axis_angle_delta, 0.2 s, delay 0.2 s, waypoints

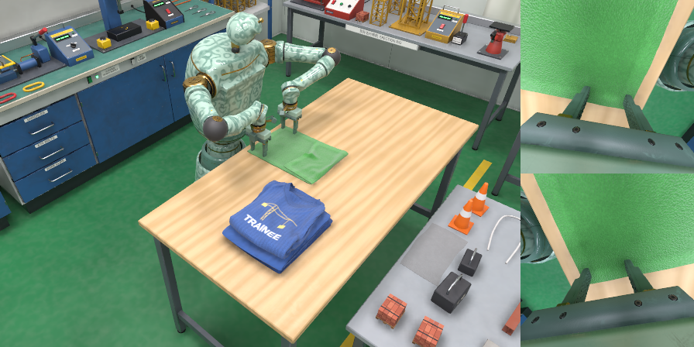R 352 -125 816, 1 0 -100, 100 -2 1, 61. L 354 104 816, 1 0 -100, -100 1 -1, 61. Base. Camera 1378 -1345 2033, -49 59 -65, 77 63 -1

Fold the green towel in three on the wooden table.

right position: 0.7 0.0 -0.2; rotation: 0.53 0.85 -0.05 0.7; gripper: 4.5
left position: 0.6 0.1 -0.2; rotation: -0.22 0.52 -0.83 0.6; gripper: 4.6
base: -0.1 0.0 0.0
